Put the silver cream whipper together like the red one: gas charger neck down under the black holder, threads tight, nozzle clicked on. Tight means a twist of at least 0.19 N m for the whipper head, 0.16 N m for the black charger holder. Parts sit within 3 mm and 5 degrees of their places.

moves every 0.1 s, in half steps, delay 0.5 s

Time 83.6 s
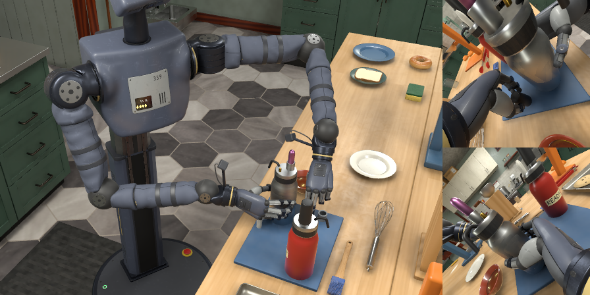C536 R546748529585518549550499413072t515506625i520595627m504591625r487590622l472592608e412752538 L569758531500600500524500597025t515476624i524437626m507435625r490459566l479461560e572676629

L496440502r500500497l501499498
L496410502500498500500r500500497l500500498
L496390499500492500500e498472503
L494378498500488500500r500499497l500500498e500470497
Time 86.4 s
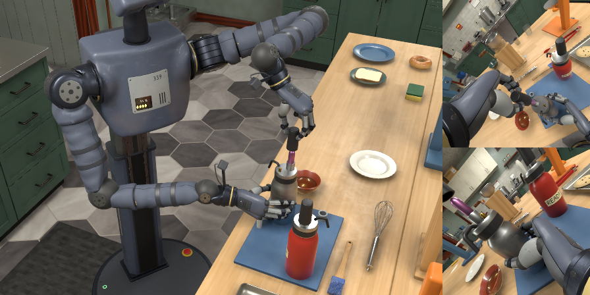C536 R546748529585518549550499413072t515506625i520595627m504591625r487590622l472592608e412752538 L550693531500600500413500548022t515473624i524436625m506436625r490457556l478458551e568648616

L495540504500500500500
Rm501487498r500496500 L495534504
L496526502
L496518502
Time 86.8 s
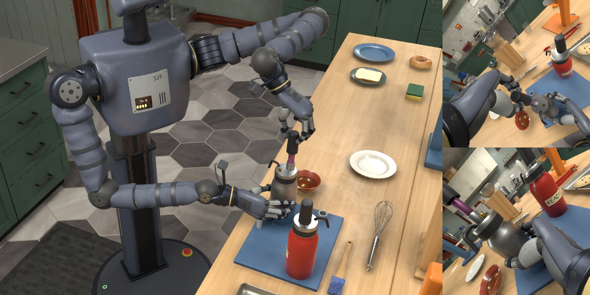C536 R546748529585518549550499413072t515506625i520595627m504591625r487591622l472592608e412752538 L550698530501600503413499548022t515473624i524436625m506436625r490457556l478458551e569649614

L496510502500508500500
L496506502500524500500t501484496i498506498m500509497
L496506502500548500500t501482495i498507498m500510496e503514531
L496506502502574501500t501480495i498508498m500511496
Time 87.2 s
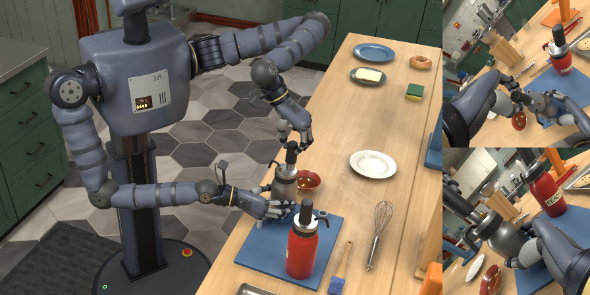C536 R546748529585518549550499413072t515506625i521596627m504591625r487591623l472592608e412752538 L550706531501600503413499548022t515473624i524436625m506436625r490457556l478458551e570652613

L496506502502590501500t502479494
L498506503500594500500
L496506502498592499500
L496506502499590502500
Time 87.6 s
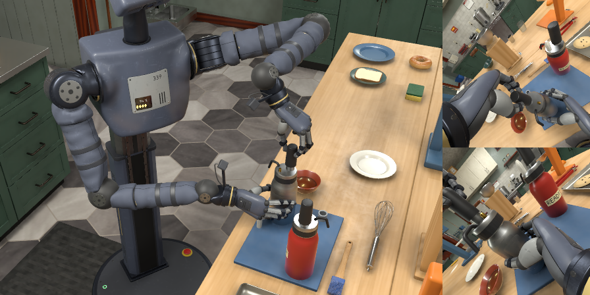C536 R546748529585518549550499413072t515506625i521596627m504591625r487591622l472592608e412751538 L550707531501600502419499559022t515473624i524436625m506436625r490457556l478458551e570654619

L494506501499588502500
L496506499500586500500e505498479
L494506498500586500500
L494506498500590500500
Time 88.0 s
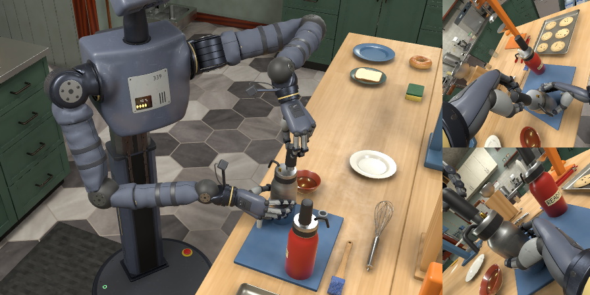C536 R546748529585518549550499413072t515506625i521596627m504591625r487591622l472592608e412751538 L550707531503600502473499596022t515473625i523436625m506436625r490457556l478458551e570663633

L494506501500596500500
L494506501500602500500
L496506499502604501500t500479493i499508497
L494506501502604501500
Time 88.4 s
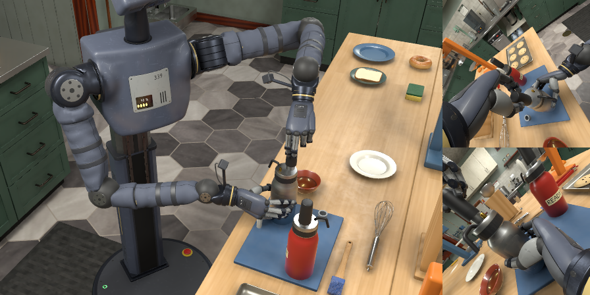C536 R546748530585518549550499413072t515506625i521596627m504591625r487591622l472592608e412751537 L550707531503600500537499593022t515473625i523436625m506436625r490457556l478458551e570664632

L496506502500604500500
L498506503500604500500e488490396
L497506505500604500500
L498506506500604500500e478492399
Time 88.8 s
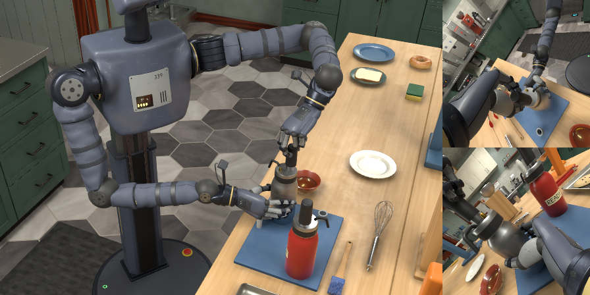C536 R546748529585518549550499413072t515506625i521596627m504591625r487591622l472592608e412751537 L550707531503600498590499544022t516473625i523436625m506437625r490457556l478458551e572663617

L498506506502604501500e472478407
L496506502501604498500t499479494e464450419
L496506502501602498500e462444432
L498506503501590498500t499489498i500504499m500506498e466454444
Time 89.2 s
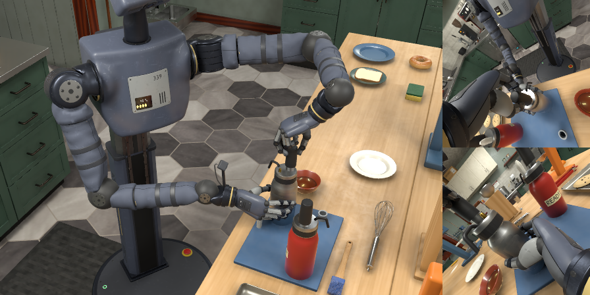C536 R546748529585518549550499413072t515506625i521596627m504591625r487591622l472592608e412751537 L550708531500600497597499477022t515473624i523436625m506437625r490457556l478458551e571662603

L498506503500568500500t501500500i500500501m500501500e473468459
L498504503502542501500t500501500i500498500m500498500
L496504502502518501500t500502500i500497500m500497500
L497504500500506500500t499503499i500496499m500496500
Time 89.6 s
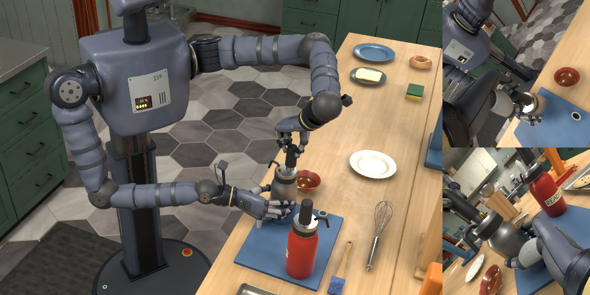C536 R546748529585518549550499413072t515506625i521596627m504591625r487591622l472592608e412751538 L550708531498600497545498411022t515473624i523436625m506437625r490457556l478458551e565652587

Lt499506499i500493500m500492500r500501502l500501501
Lt499504500i500494500r500500504l501502505
L495500504r500501505l500501503
L497500505500498500500r501503505l501501506
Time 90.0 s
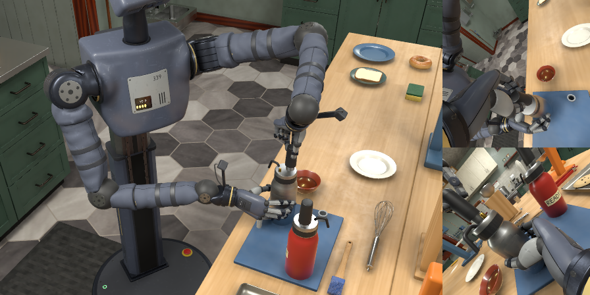C536 R546748529585518549550499413072t515506625i521596627m504591625r487591622l472592608e412752538 L550708531497600499505499400024t516475625i524435625m506436625r490457556l478458551e562647584

L498500503500484500500r500502504l501501504
Rt503536494i499490501r501496500 L498500503501466498500r500502503
L496502502503436500500r500500502l500500502e500512490
L496500502502410501500r500500502l500500501
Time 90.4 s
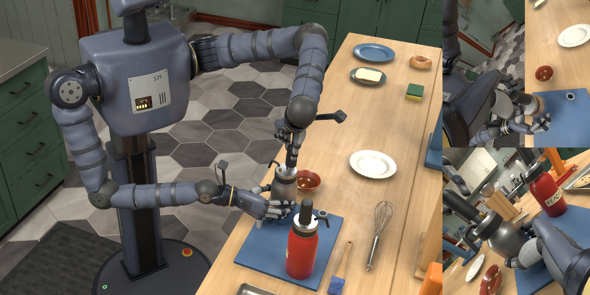C536 R546748529585518549550499413072t515506625i521596627m504591625r487591622l472592608e412752538 L550708531497600499502499400036t515480624i524429625m506428625r490458558l478459552e562648584

L498500503502398501500e511512520
L498500506503392500500
L498498506503390500500r500500501
L497500505502390501500
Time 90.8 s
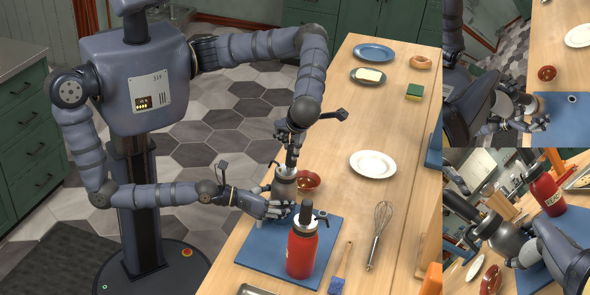C536 R546748529585518549550499413072t515506625i520596627m504591625r487591622l472592608e412752538 L550708531497600499521500402038t515480624i524427625m506427625r490460564l479461558e563649585

L497500505500390500500e523536572
L497500505501390498500
L497500505503390500500
L497498505500392500500e499510575
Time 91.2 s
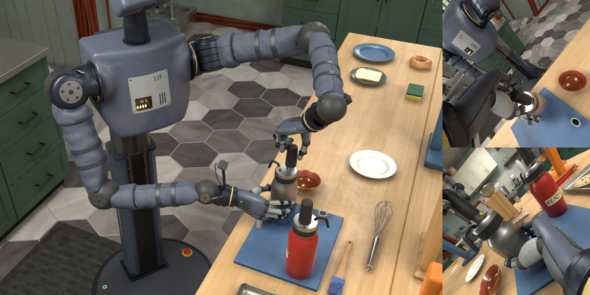C536 R546748529585518549550499413072t515506625i520596627m504591625r487591622l472592608e412752538 L550708531498600500585501447038t515480624i524427625m506427625r490460565l479461559e567651597

L496498502500398500500
L496498502501404498500
L495500504501412498500e493494531
L493500503500420500500
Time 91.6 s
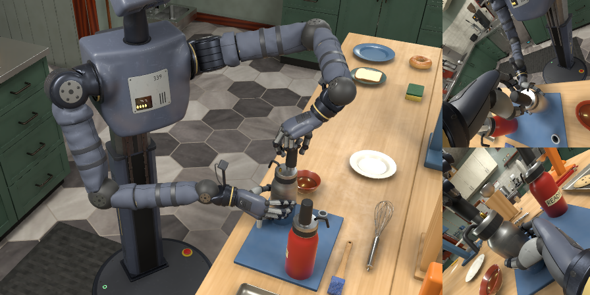C536 R546748529585518549550499413072t515506625i520596627m504591625r487591622l472592608e412751538 L550708531498600500596501528038t515480624i524427625m506427625r490460566l479461559e571657618

L493500503500424500500
L494500501500422500500e505506486
L496498502500422500500
L496500502500420500500
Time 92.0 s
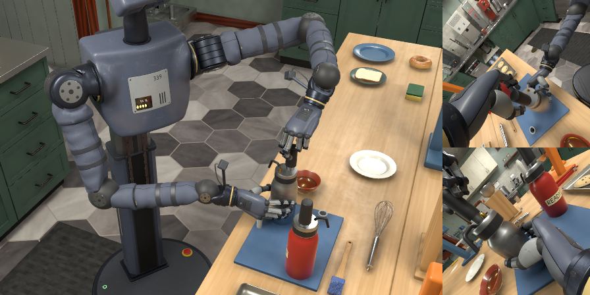C536 R546748529585518549550499413072t515506625i520596627m504591625r488591622l472592608e412752538 L551708531499600500550500587038t515480624i524427625m506427625r490460566l479461559e569659634

L496498502501414498500
L494500501503408500500
L496500499502400501500
L496500499500394500500e489436377
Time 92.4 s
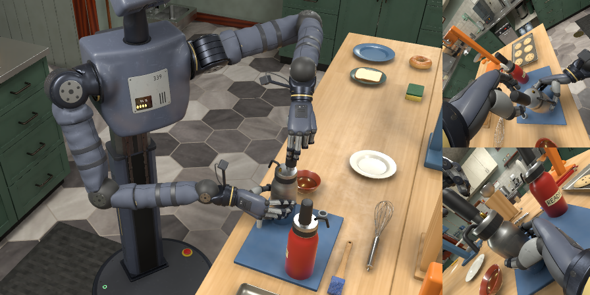C536 R546748529585518549550499413072t515506625i520596627m504591625r487591622l472592608e412751538 L550708531499600500500500600038t515480624i524427625m506427625r490460566l479461559e569661636

L496500499501390498500
L496500499503388500500t500499500e473454368
L494500501503390500500t500494500i500504501m500504501
L495502504503394500500e469484398
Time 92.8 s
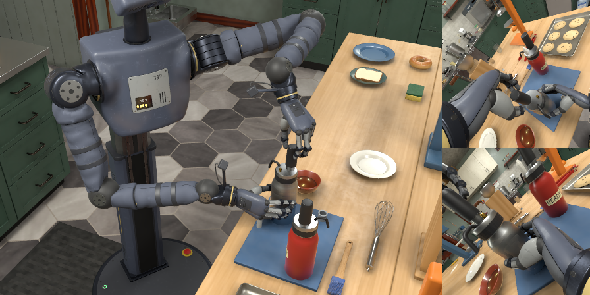C536 R546748529585518549550499413072t515506625i520596627m504591625r488591622l472592608e412751538 L550708532499600500432499573038t515480624i524427625m506427625r490460566l479461559e569652622

L495502504502414501500t500495500i500504500m500505500e471484423
L498500503500442500500t500495500i500506500m500506500e474480447
L498498503500468500500t500496500i500506500m500506500
Lt500500499i500505500m500506500
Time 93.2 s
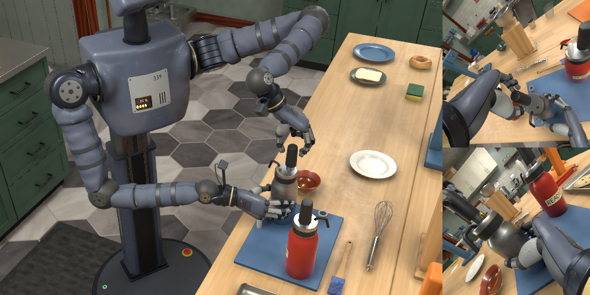C536 R546748529585518549550499413072t515506625i520596627m504591625r488591622l472592608e412751538 L550708531500600499400500510038t515480624i524427625m506427625r490460566l479461559e566643604

Lt501497499i500502499m500502499
Lt501489497i499504498m500504497r500499499l500500499
Lt502480495i499507498m500506497r500500497l500500497
L494500501500510500500t502478493i498510497m500509496l501500497
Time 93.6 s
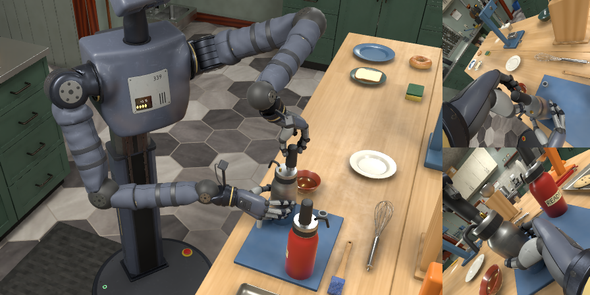C536 R546748529585518549550499413072t515506625i520596627m504591625r488591622l472592608e412751538 L550708531500600500415500448027t515474625i524432625m506432626r490460566l479461559e560638590

L496500502500524500500t502480494r500500497
L498500503500548500500r500500497l501499498
L498500503500576500500l500499498e513504536
L498500503498592499500r500500497l500500498
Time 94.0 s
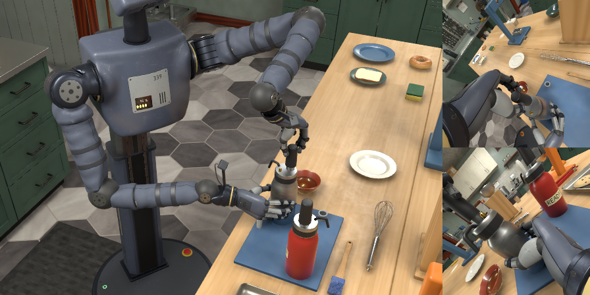C536 R546748529585518549550499413072t515506625i520596627m504591625r488591622l472592608e412751538 L550708531500600500417500444023t515473624i524435625m506435625r490460565l478461559e560638589

L498500503498598499500r500500497l500500498
L498500503500600500500e524534581
L498500503500600500500r500499497l500499498
L496500502500600500500
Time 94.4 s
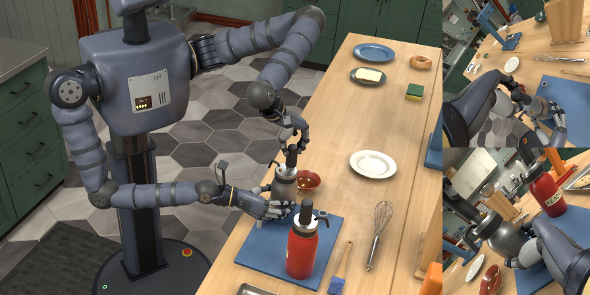C536 R546748529585518549550499413072t515506625i520596627m504591625r488591622l472592608e412751538 L550708531500600500408500462022t515472624i524435625m506435625r490460562l479460556e561638592

L496500502500600500500e511556579
L498500503500596500500r499499499l500499499
L496500502500590500500
Ri501491501r500496500 L497500500498584499500
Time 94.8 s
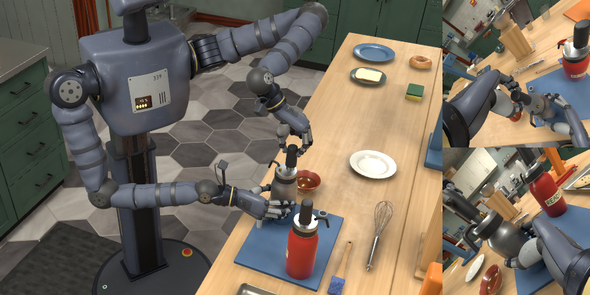C536 R546748529585518549550499413072t515506625i520596627m504591625r488591622l472592608e412751538 L550708531500600500406500533022t515472624i524435625m506435625r490460559l479460553e566643610

L496500499498582499500r500498499
L496500499500582500500
L494500498500582500500e510510465
L493500500501586498500e513516453
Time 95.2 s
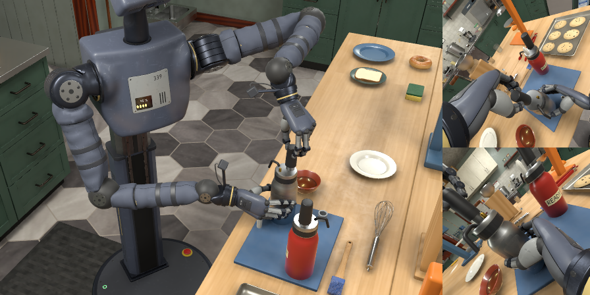C536 R546748529585518549550499413072t515506625i520596627m504591625r488591622l472592608e412751538 L550708531499600501462499592022t515472624i524435625m506435625r490459557l478458551e569658633

L493502500501590498500
L491500499500596500500
L491500499500600500500
L491500499500602500500e504492400
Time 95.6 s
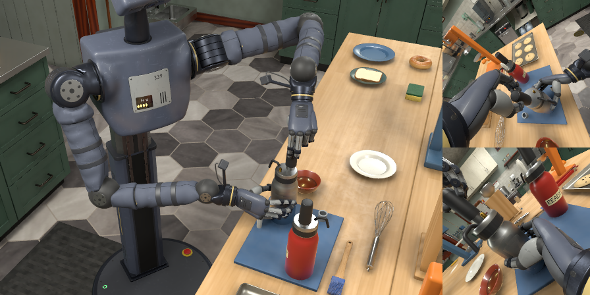C536 R546748530585518549550499413072t515506625i521596627m504591625r487591622l472592608e412751537 L551708531499600500516500599022t515472624i524435625m506435625r490457556l478458551e569661635

L491500499500602500500e498490398
L493502500500600500500e493494399
L493502503500600500500e486490402
L494500505501602498500
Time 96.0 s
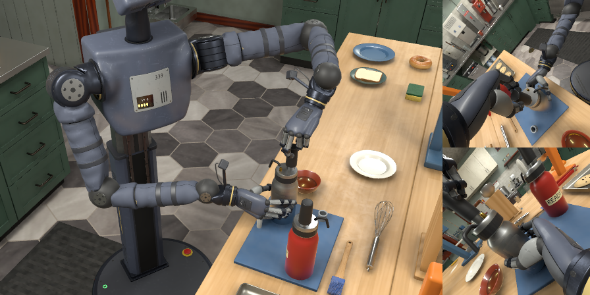C536 R546748530585518549550499413072t515506625i521596627m504591625r487591622l472592608e412751537 L551708531500600501580500560022t515472624i524435625m506435625r490457556l478458551e572663620

L497502508500602497500e477492411
L499502512498600499500e473480420
L499502512500600497500e465454429
L499500509500600497500e462446436
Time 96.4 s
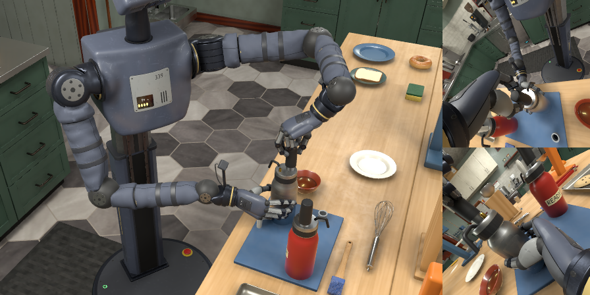C536 R546748529585518549550499413072t515506625i521596627m504591625r487591622l472592608e412751537 L550708530500600500600500496022t515472624i524435625m506435625r490457556l478458551e571661605

L497500505502590497500t500489497i499506498m500505498e466454451
L498500503502568497500t500499500i500501500m500501500e475472463
L499500504500544497500t500501500i500499500m500499500
L498500506498520499500t500502500i500497500m500497500
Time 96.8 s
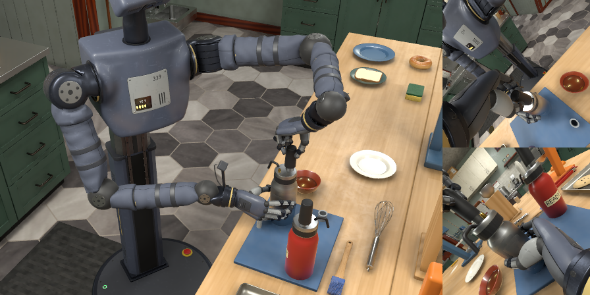C536 R546748529586518549550499413072t515506625i521596627m504591625r487591622l472592608e412751538 L550708530499600500569500428022t515472624i524435625m507436625r490457556l478458551e567658590

L498502506t499503500i500496500m500496500
Lt499505500i500494500m500493500r500501502l500501501
Lt499506500r500502504l501502503
Lt499503500r500503505l501502506
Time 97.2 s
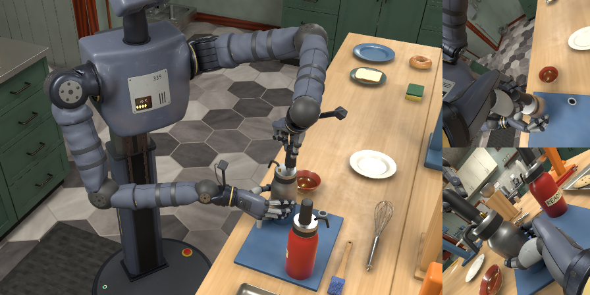C536 R546748529585518549550499413072t515506625i521596627m504591625r487591622l472592608e412751538 L550708531500600501511501401023t516473624i524434625m507435625r490457556l478458551e562647583

Lr500501506l500500504
L498500506l500501503
Lr500500504l500500502
L498500503r500500502
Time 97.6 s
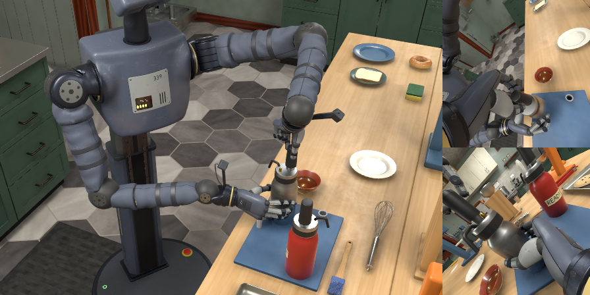C536 R546748529585518549550499413072t515506625i521596627m504591625r487591622l472592608e412751538 L550708531500600500502500400031t516476624i524430625m507431625r490457556l478458551e562647583

Lr500500502l501500502
hold
L496500502500498500500
L496500502500486500500e492502480
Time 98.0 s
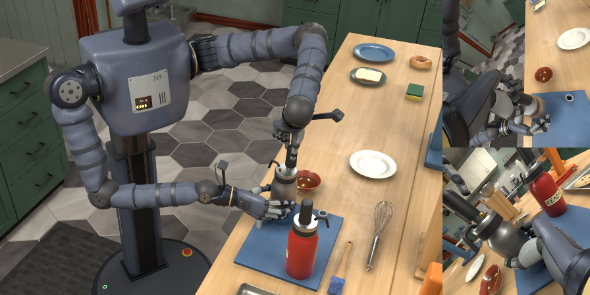C536 R546748529585518549550499413072t515506625i521596627m504591625r487591622l472592608e412751538 L550708531500600500502500400038t515480624i524427625m507427625r490459563l478460557e562647583

L497502505500468500500
L497502505500440500500
L498502503500414500500e506516502
L498500503498398499500
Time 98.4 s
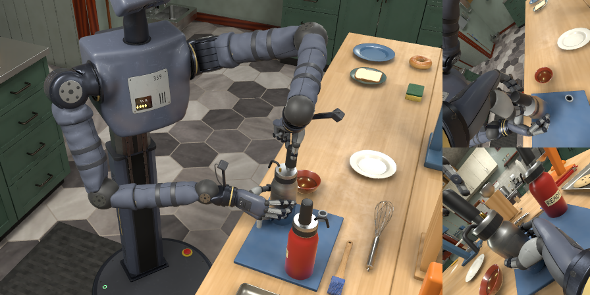C536 R546748529585518549550499413072t515506625i521596627m504591625r487591622l472592608e412751538 L550708531500600500502500400038t515480624i524427625m507427625r490459565l479461559e562647583

L498498503498392499500e515510535
L498500506500390500500
L498500506500390500500
L498500503497390500500e524540573
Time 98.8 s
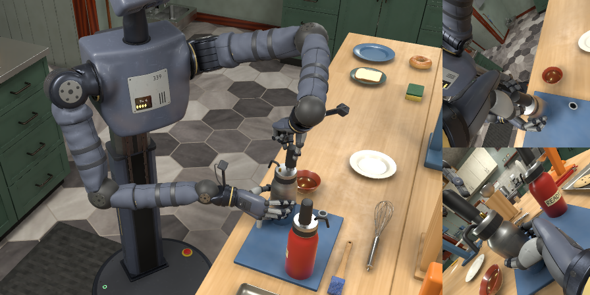C536 R546748529585518549550499413072t515506625i521596627m504591625r487591622l472592608e412751538 L550708531500600500545500411038t515480624i524427625m507427625r490459566l479461559e563648586

L498500503497390500500
L498500506498390499500
L497500505498392499500e500510576
L495500504498398499500
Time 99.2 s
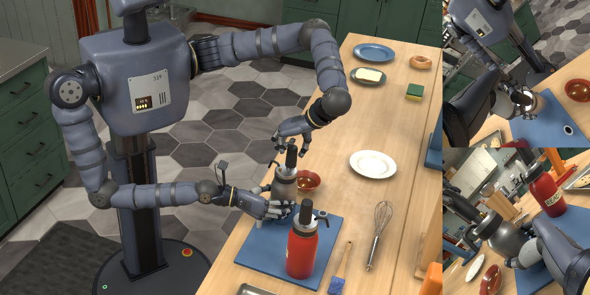C536 R546748529585518549550499413072t515506625i521596627m504591625r487591622l472592608e412752538 L550708531501600501596499474038t515480624i524427625m507427625r490459566l479461559e568651601

L493498503498404499500
L494498501498410499500
L496500502499418502500e494490515
L495500504499424502500
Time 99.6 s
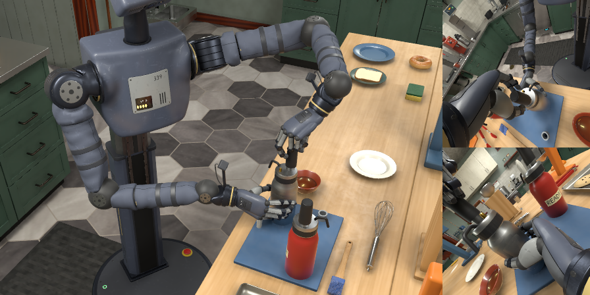C536 R546748529585518549550499413072t515506625i521596627m504591625r487591622l472592608e412751538 L551708531500600501584499554038t515480624i524427625m507427625r490459566l479461559e571657623

L495500504500424500500e502498487
L496500502500422500500e510512473
L496500502500420500500
L496500502500414500500
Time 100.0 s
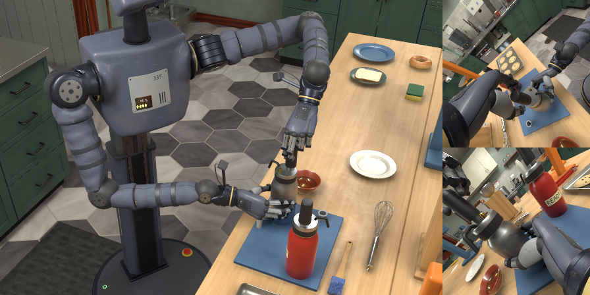C536 R546748529585518549550499413072t515506625i521596627m504591625r487591622l472592608e412751538 L550708531500600500530500595038t515480624i524427625m507427625r490459566l479461559e569659635

L496500499500408500500
L496500499500400500500
Ri499490501m500487498r501496500 L496500499501394498500
L496500499501390498500e483442368
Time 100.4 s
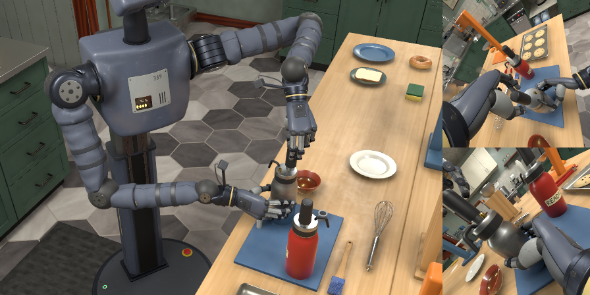C536 R546748529585518549550499413072t515506625i521596627m504591625r487591622l472592608e412751538 L550708531500600500472499596038t515480624i524427625m507427625r490459566l479461559e569660634

L494500501501390498500
L496500502503390500500t500495500i500505500m500505500e471470382
L496502502502394501500e462464397
L496502502500412500500t500495500i500505500m500505500
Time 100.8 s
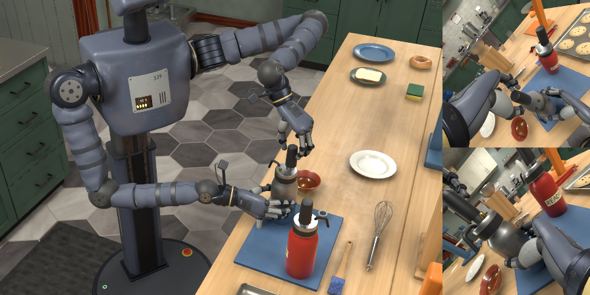C536 R546748529585518549550499413072t515506625i521596627m504591625r487591622l472592608e412751538 L550708531500600500414500551038t515480624i524427625m507427625r490459566l479461559e569651616

L495498504501440498500t500496500i500506500m500505500e472478446
L497500505502466501500t500496500i500505500m500505500e475478463
L498500503500486500500t500501500i500506500m500502500
Lt501495499i499502499m500502499
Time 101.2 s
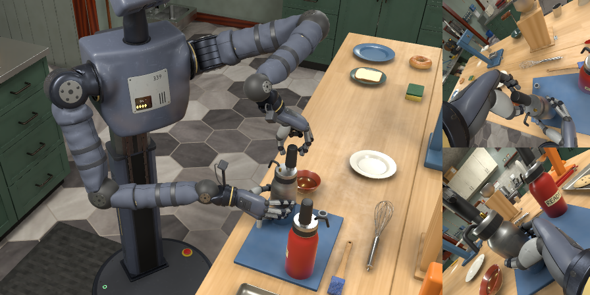C536 R546748529585518549550499413072t515506625i520596627m504591625r488591622l472592608e412751538 L550708531500600500402500481033t515477624i524429626m507429625r490459566l479461559e565644598

L496500502t502487496i499505498m499505497r500500498l500500498
Lt503479494i498507497m499508496r500500497
Lt502483495m500507497l501500497
Li499509498m500508498r500500497
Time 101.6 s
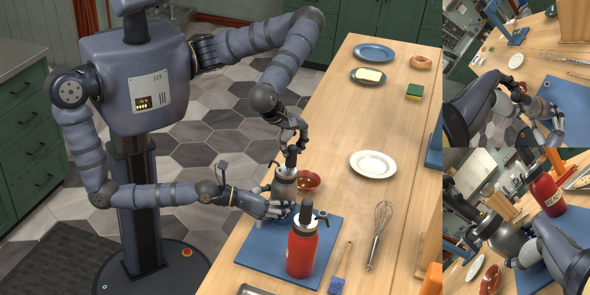C536 R546748529585518549550499413072t515506625i520596627m504591625r488591622l472592608e412752538 L550708531501600500417501444025t514475625i524435626m507434626r490459566l479461559e559637589

L496498502t502484496r500500497l501499498
Lt502483495m500508497l500500498
Li498509497r500500497l500500498
Lt502482495l500500498
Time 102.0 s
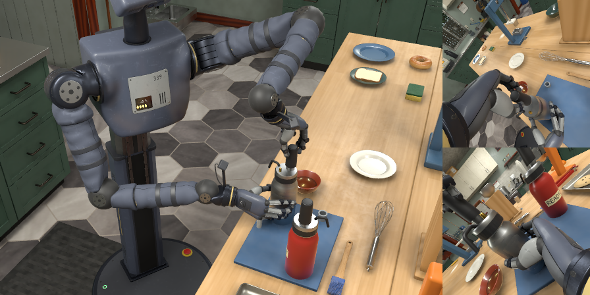C536 R546748529585518549550499413072t515506625i520596627m504591625r488591622l472592608e412752538 L550708531501600500417501444022t515472624i524435625m506435625r490459563l479460557e559637588

Lr500499497l500499498
L496498502500502500500t502481494i499510497m499508497l500499498
L496498502500514500500
L496498502500532500500r500499498l500499499
L495498504500560500500
